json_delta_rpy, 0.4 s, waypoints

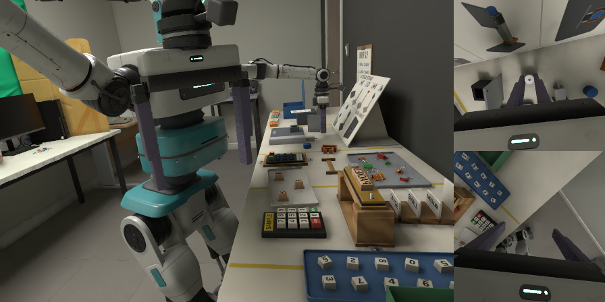R 385 -330 241, 0 -1 -100, -48 -88 1, 128. L 272 715 33, 0 0 -100, 31 -95 0, 24. Base. Camera 639 -630 378, -55 78 -29, 83 54 -12

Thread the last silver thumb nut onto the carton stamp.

{"right": {"position": {"x": -0.1, "y": -0.1, "z": -0.1}}, "left": {"position": {"x": -0.6, "y": -0.4, "z": 93.5}, "rotation": {"roll": 0.0, "pitch": 0.1, "yaw": 0.0}, "grip": 0.10}, "base": {"forward": -0.2, "left": 0.0, "turn_left": 0.0}}
